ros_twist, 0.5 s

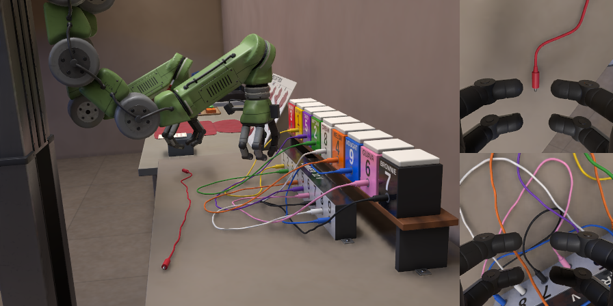R 482 -130 136, 1 1 -100, 56 83 1, 23, tips 19 -19 131, 18 20 131, -18 20 131, -18 -20 131. L 306 264 87, 0 0 -100, -90 -44 0, 23, tips 18 20 131, 18 -20 130, -18 -20 131, -18 20 131. Base. Camera 288 -1287 447, 10 97 -24, 99 -12 -5

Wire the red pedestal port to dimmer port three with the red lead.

right_twist: {linear: {x: -0.132, y: -0.186, z: -0.045}, angular: {x: 0.01, y: 0.00, z: -0.70}}
right_gripper: {position: 0.023}
right_thumb: {thumb_x: 0.000, thumb_y: 0.000, thumb_z: 0.000}
right_index: {index_x: 0.000, index_y: 0.000, index_z: 0.000}
right_middle: {middle_x: 0.000, middle_y: 0.000, middle_z: 0.000}
right_ring: {ring_x: 0.000, ring_y: 0.000, ring_z: 0.000}
left_twist: {linear: {x: 0.000, y: -0.001, z: 0.000}, angular: {x: 0.00, y: 0.00, z: 0.00}}
left_gripper: {position: 0.023}
left_thumb: {thumb_x: 0.000, thumb_y: 0.000, thumb_z: 0.000}
left_index: {index_x: 0.000, index_y: 0.000, index_z: 0.000}
left_middle: {middle_x: 0.000, middle_y: 0.000, middle_z: 0.000}
left_ring: {ring_x: 0.000, ring_y: 0.000, ring_z: 0.000}
cmd_vel: {linear: {x: 0.000, y: 0.000}, angular: {z: 0.000}}
